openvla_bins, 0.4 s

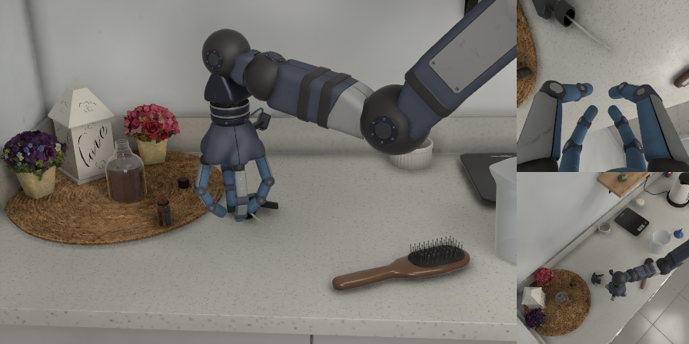R -36 57 1133, 4 91 41, 24 39 -89, 38, tips 0 -31 145, 23 0 145, 0 23 145, -23 0 145. Base. Camera 609, -4 -91 -41

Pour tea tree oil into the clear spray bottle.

128 128 128 128 128 128 75 128 130 128 129 128 128 128 129 128 127 128 128 161 106 128
